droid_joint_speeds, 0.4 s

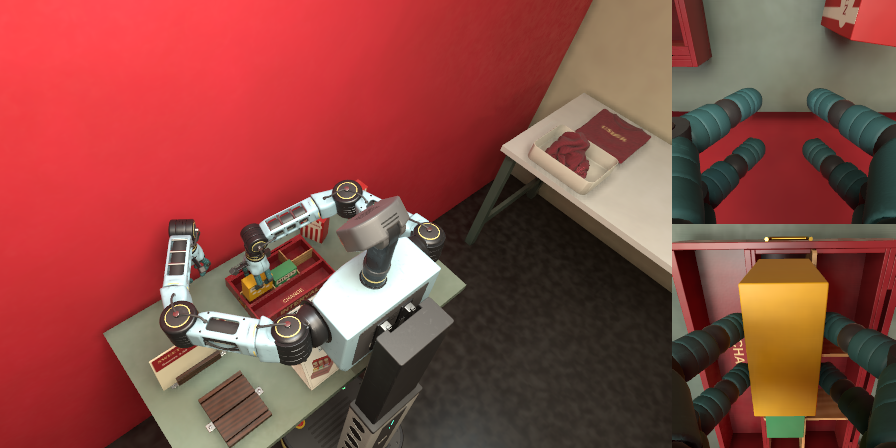R joints 85 -5 -102 73 -92 78 -102, 431 101 140, 0 0 -100, 100 0 0, 39, tips 19 -27 130, 19 28 131, -19 28 131, -19 -27 131. L joints 77 44 -81 79 -99 88 124, 551 261 176, 0 0 -100, 1 100 0, 26, tips 19 21 131, 19 -21 131, -19 -20 131, -19 21 131. Torso joints 817. Base. Camera -325 562 1548, 43 -45 -78, -64 -76 9

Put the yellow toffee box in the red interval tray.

[-0.18, -0.07, -0.12, -0.16, -0.10, -0.15, -0.05, 0.79, 0.000, 0.000, 0.000, 0.000, 0.000, 0.000, 0.000, 0.000, 0.000, 0.000, 0.000, 0.000, 0.00, 0.00, 0.00, 0.00, 0.00, 0.00, 0.00, 0.77, 0.000, 0.000, 0.000, 0.000, 0.000, 0.000, 0.000, 0.000, 0.000, 0.000, 0.000, 0.000, 0.000, 0.000, 0.000, 0.000]
